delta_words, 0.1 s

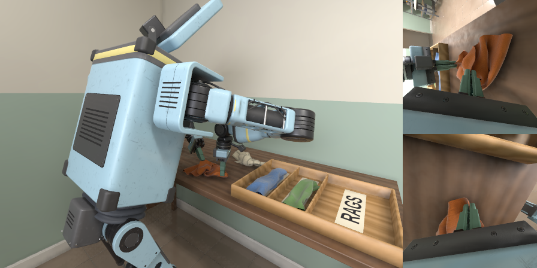R 106 374 840, 0 100 0, -29 0 -96, 3. L 11 345 938, 37 62 -69, -29 78 55, 2. Base. Camera 1246, 0 22 97, 100 -2 0

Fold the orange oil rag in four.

R right 1 up 27 away 4 cw 2 close 1 L left 5 up 26 away 12 tipaway 5 cw 5 tipleft 2 close 2 B500500500
